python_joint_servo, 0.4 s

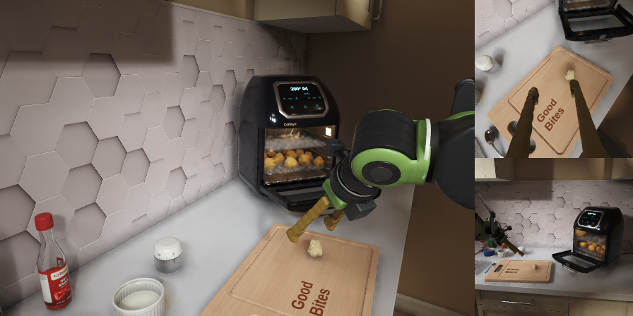R joints -6 -5 128 -32 66 49, 583 -64 141, 45 -44 -78, -61 -79 9, 68. Torso joints 216. Camera 428 483 444, 49 -82 -29, -86 -51 0
arm.servo_j([-0.111, -0.081, 2.237, -0.559, 1.147, 0.860])
arm.gripper.move(0.068)
torso.move(0.216)

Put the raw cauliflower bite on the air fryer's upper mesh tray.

arm.servo_j([-0.093, 0.046, 2.477, -0.812, 1.118, 1.160])
